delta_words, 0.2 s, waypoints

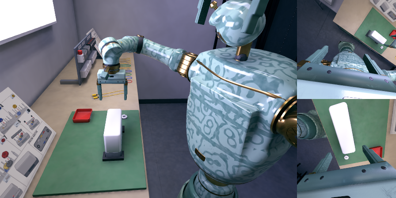R -140 393 723, 0 100 0, -100 -1 -10, 96. L 142 36 383, -15 99 -8, -44 0 90, 110. Base. Camera 631, 2 48 88, 100 -4 0

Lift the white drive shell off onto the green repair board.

R right 3 down 7 near 18 B500500500
